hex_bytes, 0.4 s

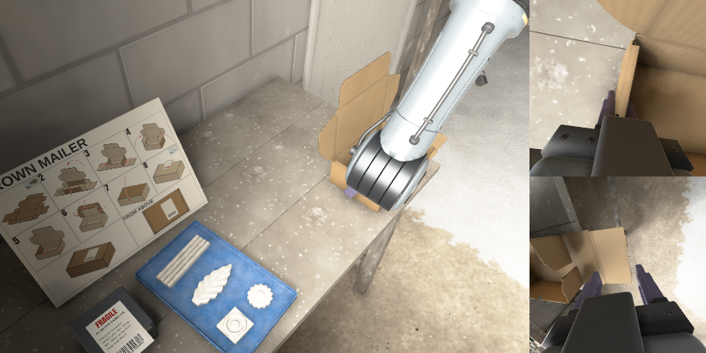R 544 771 1001, -20 96 -21, 67 29 69, 62. L 258 830 711, -26 94 22, 69 2 72, 14. Base. Camera 1630, 2 74 67, 100 -3 0

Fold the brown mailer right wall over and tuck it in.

80BBD9A2A99F8117EE55E800800800800800800E6D800800800
